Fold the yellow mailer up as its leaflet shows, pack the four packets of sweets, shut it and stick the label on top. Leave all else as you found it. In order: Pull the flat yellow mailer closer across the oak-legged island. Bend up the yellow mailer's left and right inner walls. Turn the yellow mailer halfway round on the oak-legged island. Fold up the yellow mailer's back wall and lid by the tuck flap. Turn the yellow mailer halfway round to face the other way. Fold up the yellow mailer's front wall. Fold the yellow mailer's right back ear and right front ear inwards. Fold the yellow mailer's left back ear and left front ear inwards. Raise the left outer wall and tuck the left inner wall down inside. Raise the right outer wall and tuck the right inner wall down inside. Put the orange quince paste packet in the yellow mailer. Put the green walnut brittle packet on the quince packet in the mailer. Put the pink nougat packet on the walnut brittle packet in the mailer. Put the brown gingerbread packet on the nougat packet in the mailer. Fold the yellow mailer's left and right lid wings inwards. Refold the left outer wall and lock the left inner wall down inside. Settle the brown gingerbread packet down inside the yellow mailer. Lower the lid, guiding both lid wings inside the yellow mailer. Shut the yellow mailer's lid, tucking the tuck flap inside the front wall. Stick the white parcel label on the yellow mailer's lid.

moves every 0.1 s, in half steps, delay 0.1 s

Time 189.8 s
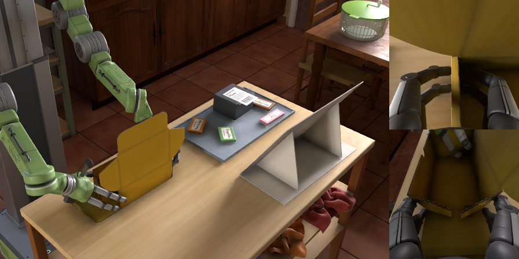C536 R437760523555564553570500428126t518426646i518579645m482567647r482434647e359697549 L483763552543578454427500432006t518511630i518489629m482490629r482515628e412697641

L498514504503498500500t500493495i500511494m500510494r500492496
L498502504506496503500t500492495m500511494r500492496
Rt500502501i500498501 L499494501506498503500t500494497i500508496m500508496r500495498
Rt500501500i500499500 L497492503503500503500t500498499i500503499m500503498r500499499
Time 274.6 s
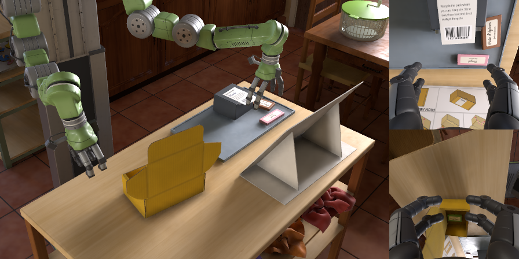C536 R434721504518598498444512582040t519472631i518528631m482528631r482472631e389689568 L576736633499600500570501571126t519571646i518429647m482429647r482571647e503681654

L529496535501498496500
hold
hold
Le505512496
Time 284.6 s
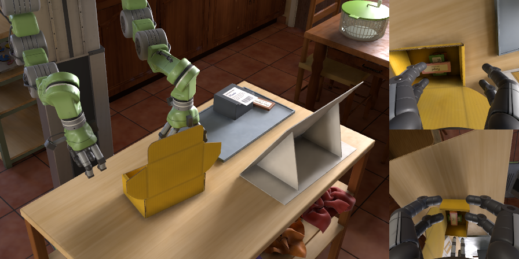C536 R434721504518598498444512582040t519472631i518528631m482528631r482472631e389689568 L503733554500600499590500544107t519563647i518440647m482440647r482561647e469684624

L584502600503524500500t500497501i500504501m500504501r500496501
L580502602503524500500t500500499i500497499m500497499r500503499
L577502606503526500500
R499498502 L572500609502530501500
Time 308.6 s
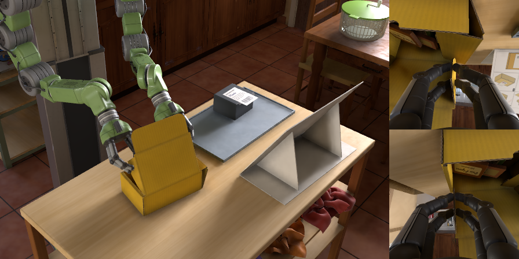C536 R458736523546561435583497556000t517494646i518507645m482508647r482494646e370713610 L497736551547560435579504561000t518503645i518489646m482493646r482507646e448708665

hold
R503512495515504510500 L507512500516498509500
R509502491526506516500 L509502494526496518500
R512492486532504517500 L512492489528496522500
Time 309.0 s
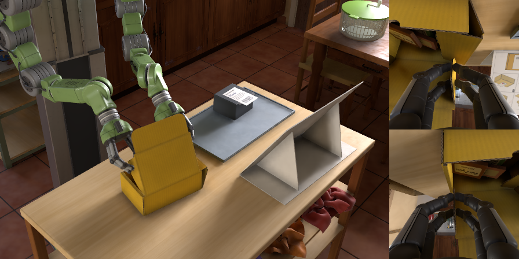C536 R459735523542568440584497554000t518494646i518508646m482508646r482494645e374711607 L497735550544568441578504562000t518504646i518490646m482493646r482507646e450706660

R514486483533504519500 L513486485528496522500
R515484482532504520500 L513484482528498522500
R514484480531504522500 L514484480530498523500t500490495r500487494
R514484480531504522500 L514484480531498522500
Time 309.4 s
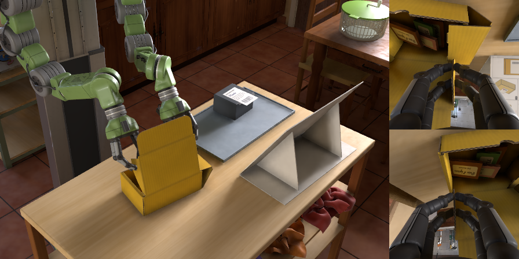C536 R462731520531584455586496551000t518494646i518507646m482507646r482494645e387704595 L499731547533583456576504565000t518505646i518490646m482493646r482506646e455699645

R514484480531502522500 L514484480531498522500
R514484480529500521500 L515484482528500522500
R512484479529498521500 L515484482528502522500
R513484478529496521500 L515484482529504521500
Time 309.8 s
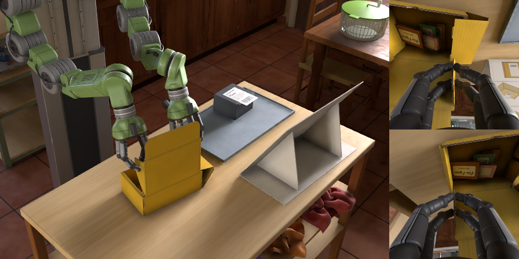C536 R465727515516596475586499551000t518493646i518507646m482508646r482494645e399692583 L503727542518596477576501565000t518505646i518491646m482493646r482506646e463687629

R512484479528496520500i500485493r500511496 L514484483526504518500
R505488489518498513500 L509488491516504511500
L503492500507502505500
L497496505
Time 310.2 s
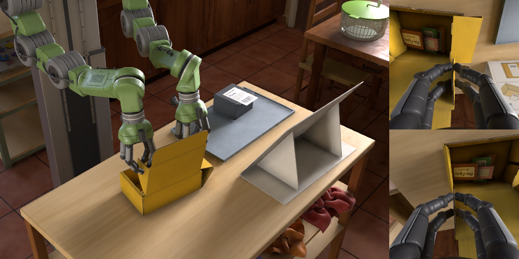C536 R466726513509599486585500552000t518493646i518507646m482508646r482494645e406682575 L505726540511598487577500564000t518505646i518491646m482493646r482506646e468678620

R497496505500500500500
hold
hold
R500500500
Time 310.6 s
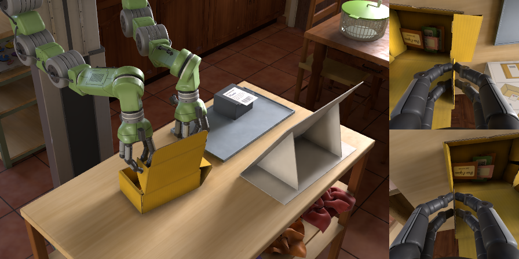C536 R466726513509599486585500553000t518493646i518507646m482508646r482494646e406682575 L504726541511598487577500564000t518505646i518491646m482493646r482507646e468678620

L500498500
L500498500
hold
hold
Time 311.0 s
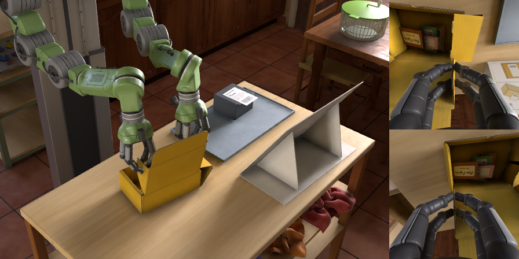C536 R466726513509599486585500553000t518493646i518507646m482508646r482494646e406682575 L504726540511598487577500564000t518505646i518491646m482493647r482507646e468678619

hold
Lt500495498i500507498m500508497r500494498
Lt500501500i500501500m500501500r500499500
Li500499500m500499500r500501500
Lt500501500i500498500m500498500r500501500
Rt500512494m500486494 Lt500501499i500497499m500498499r500502499
L499500502t500502499m500497499r500503499
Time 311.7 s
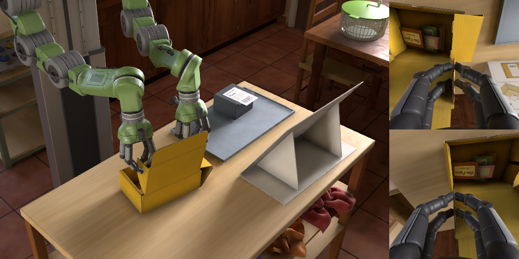C536 R466726513509599486585500552000t518493646i518507646m482508646r482494646e406682575 L505726540511598487577500564002t518507647i518489646m482490647r482509647e468678619

Lt500510500i500492500m500492500r500509500
Lt500512500
Lt500512500i500495501
Li500499500
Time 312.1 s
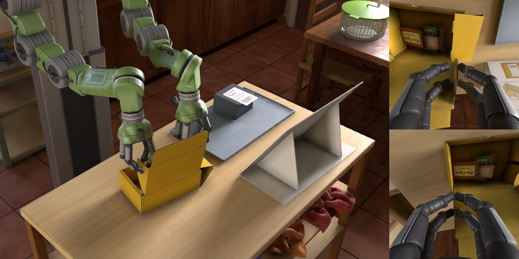C536 R466726513509599486585500552000t518493646i518507646m482508646r482494646e406682575 L505726540511598487577500564020t518518646i518482646m482484647r482516646e468678619

L502488504t500506500i500498500m500497500r500503500
L509468509t500503500
L511452512t500501500
L509448511t500498500
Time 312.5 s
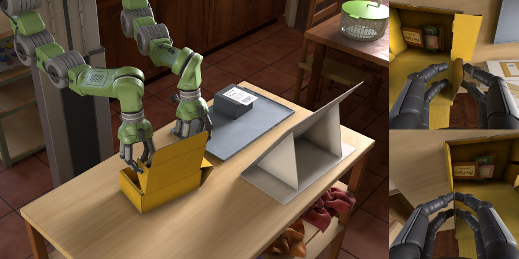C536 R466726513509599486585500552000t518493646i518507646m482508646r482494646e406682575 L506722541511598486577500564030t518526647i518480646m482481647r482519647e469675620

L507448507t500496500
L507446507t500496500
L509460511497484505500t500504500i500492500m500492500r500508500
L509486519491454513500t500506500
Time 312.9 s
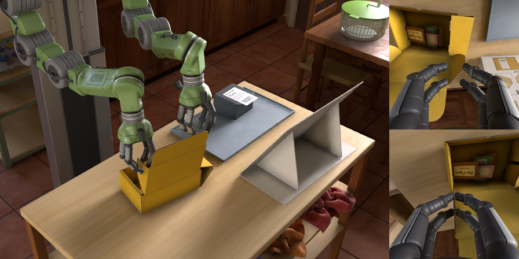C536 R466726513509599486585500552000t518493646i518507646m482508646r482494646e406682575 L508711543511598486576501565027t518522646i518480646m482480647r482520647e470670620

L510506524486432520500r500507500
L512510525484426523500
Ri501484492m501486494r501511495 L513510524484426523500
L513510524484426523500
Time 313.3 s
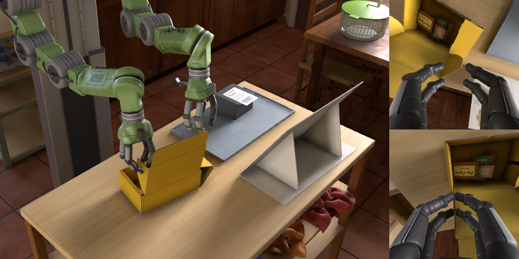C536 R466726513509599486585500552000t518493646i518507646m482508646r482494646e406682575 L511712547505598479529519594040t518528647i518472646m482473647r482528647e471671626

L510510524484426523500
Re502496497 L510508524484428523500e498522530
Re502494497 L510510524487428525500e502528526
L510510524488428531500
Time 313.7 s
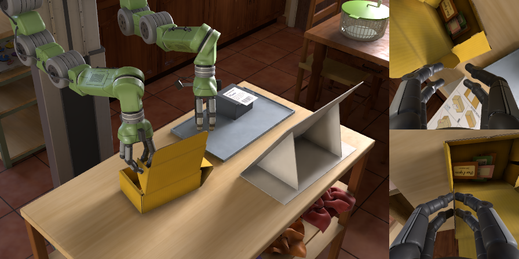C536 R466726513509599486585500552000t518493646i518507646m482508646r482494646e406682575 L513714552502595469472530591040t518528647i518472646m482472647r482528647e471675634

L513510524487428532500
L513510524487430532500
L510510524489430534500
L510510524490430532500
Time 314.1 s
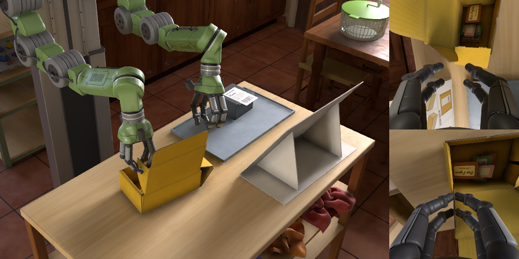C536 R466726513509599486585500552000t518493646i518507646m482508646r482494646e406682575 L515716556498592461429526565040t518528647i518472646m482472647r482528647e470676640

L510510524489430534500
L510510524489432536500
L510510524490432539500
Ri501484492m501487495r501510496 L512510525490434542500
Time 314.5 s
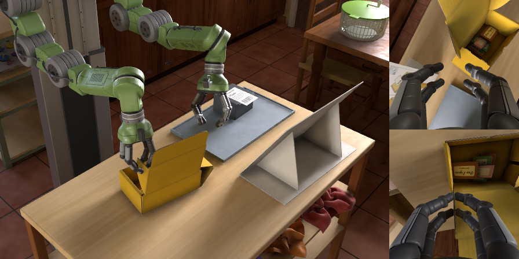C536 R466726513509599486585500552000t518493646i518507646m482508646r482494646e406682575 L518719561496587452401502512040t518528647i518472646m482472647r482528647e468678647

L510510524492436543500
L510512524492436543500
L511510522490434542500
L510510524490436542500
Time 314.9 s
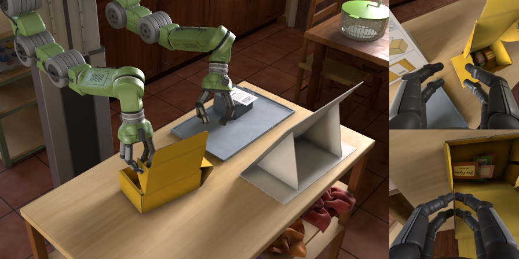C536 R466726513509599485585500552000t518493646i518507646m482508647r482493646e406682575 L521721565494583444408474471040t518528647i518472646m482472647r482528647e467682652

L505508518493450534500
L501504508496476517500
hold
L499498502500500500500
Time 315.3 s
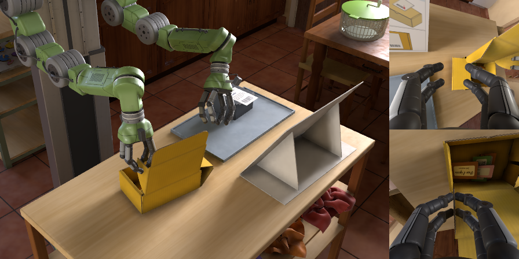C536 R466726513509598485585500552000t518493646i518507646m482508647r482493646e406682575 L522722568495579439427456448040t518528647i518472646m482472647r482528647e465683654

hold
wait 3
L496498502
hold
L496498502
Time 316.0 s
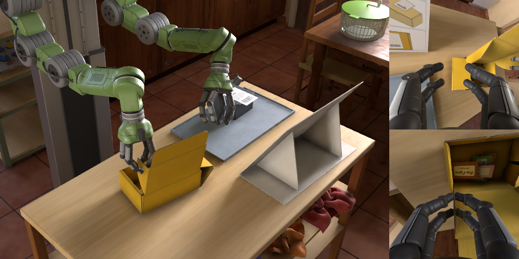C536 R466726513509598485585500552000t518493646i518507646m482508647r482493646e406682575 L522722568495579439427456448040t518528647i518472646m482472647r482528647e465683655

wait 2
Lm500499500
Lt500507502i500494502m500493502r500507502
Lt500518504i500479504m500478504r500522504
Lt500532503i500466502m500467502r500532502
Lt500535499i500465499m500465498r500538498
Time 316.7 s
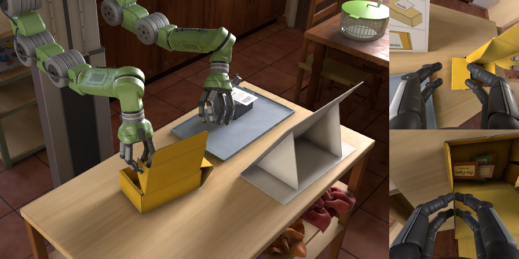C536 R466726513509598485585500552000t518493646i518507646m482508647r482493646e406682575 L522722568495579439427456448077t518546651i518453650m482453651r482547651e465683655

Lt500527496i500473496m500473496r500527496
hold
Lt500506498
hold
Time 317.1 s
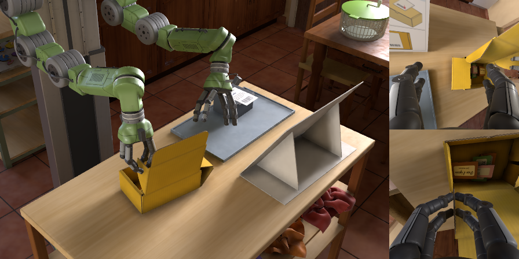C536 R466726513509598485585500552000t518493646i518507646m482508647r482493646e406682575 L522722568495579439427456448126t518573647i518427647m482427647r482573647e465683655

hold
Re502496497 L493498495501504496500t500494500i500503500m500502500r500497500e502510494
L489496488501508491500t500487500i500509500m500508500r500492500
L489494485502510490500t500488500i500512500m500511500r500488500
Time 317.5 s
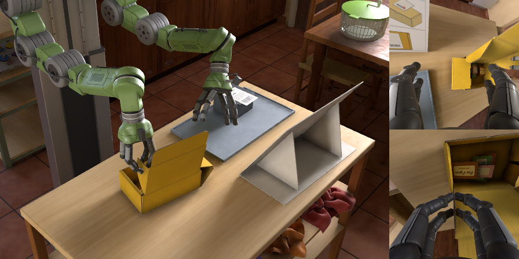C536 R466726513509598485585500552000t518493646i518507646m482508647r482493646e406682575 L521722567496580440424458450121t518567647i518431647m482430647r482570647e465685654

Rt500513494i501484492m501487495r501510496 L489494485502510490500t500491500i500511500m500510500r500489500
Ri501483492m501487495r501510496 L489496485501510488500t500494500i500511500m500510499r500489500
Ri501483492m501487495r501510496 L489496485501510488500i500511500m500510500r500489500
Ri501483491m501487494r501510496 L488496486501510488500t500496500i500511500m500510500r500489500
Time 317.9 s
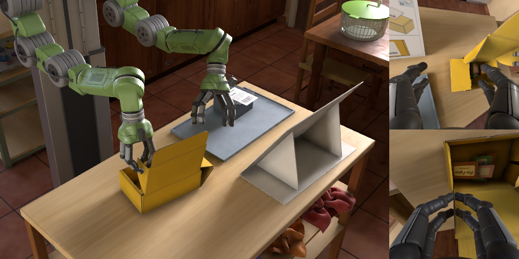C536 R466726513509598485585500552000t517493647i518507646m482507647r482493646e406682575 L519721563498581441417465456096t518557647i518445647m482444647r482555647e465685652

L488494486501510488500t500495500i500511500m500511500r500489500
L489496485502510490500t500493500i500511495m500511499r500489496
Rt500513493i501484491m501488494r501510495 L490496486502510490500t500492500i500512490m500511494r500489491
Ri501484491m501488494r501510495 L489496485502510490500t500491499i500512485m500512488r500488485
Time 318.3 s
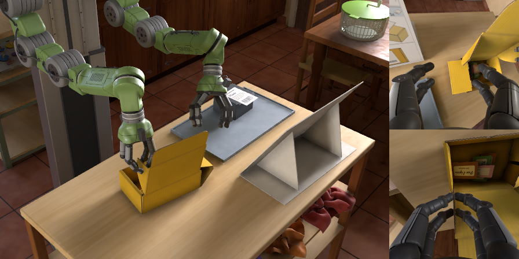C536 R466726513509598485585500553000t517493647i518507646m482507647r482493646e406682575 L517721560500582442412472461077t518551647i518458644m482455646r482543645e465685651

Ri501484492m501488495r501510496 L489494485501510488500t500491496i500511488m500512485r500489487
L488496486501510488500t500491492i500510493m500510489r500489492
Ri501484491m501488494r501510496 L488496486502508490500t500491489i500509497m500510494r500490497
Ri501483491m501487494r501510496 L490494486502508490500t500489488i500504500m500508499r500496500
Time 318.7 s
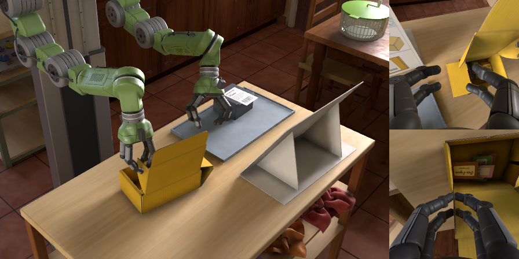C536 R466726513509599485585500552000t517494646i518507646m482508647r482493646e406682575 L515720557502582443408480467051t518539641i518472631m482470631r482528631e464685649

Ri501483491m501487494r501510496 L489494485501510488500t500490492i500504500m500505500r500496500
Ri501484491m501488495r501510496 L489496485501510488500t500492495m500503500
L488496486502510490500t500494499
L489496488502510490500t500501502
